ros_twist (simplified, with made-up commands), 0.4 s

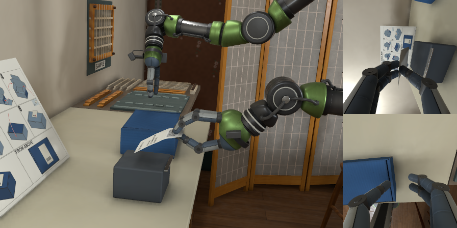R 690 -263 941, 0 -2 -100, 6 -100 2, 37, tips 0 -27 145, 12 26 147, -12 27 147. L 534 216 949, 99 -1 -14, -14 0 -99, 0, tips 0 6 146, 12 -8 146, -12 -7 147. Base. Camera 446 1099 1209, 12 -96 -24, -99 -14 6

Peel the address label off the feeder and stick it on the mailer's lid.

right_twist: {linear: {x: 0.000, y: 0.000, z: 0.000}, angular: {x: 0.00, y: 0.00, z: 0.00}}
right_gripper: {position: 0.037}
right_thumb: {thumb_x: 0.000, thumb_y: 0.000, thumb_z: 0.000}
right_index: {index_x: 0.000, index_y: 0.000, index_z: 0.000}
right_middle: {middle_x: 0.000, middle_y: 0.000, middle_z: 0.000}
left_twist: {linear: {x: 0.053, y: -0.212, z: 0.027}, angular: {x: 0.00, y: 0.13, z: 0.03}}
left_gripper: {position: 0.000}
left_thumb: {thumb_x: 0.000, thumb_y: 0.000, thumb_z: 0.000}
left_index: {index_x: 0.000, index_y: 0.000, index_z: 0.000}
left_middle: {middle_x: 0.000, middle_y: 0.000, middle_z: 0.000}
cmd_vel: {linear: {x: 0.000, y: 0.000}, angular: {z: 0.000}}
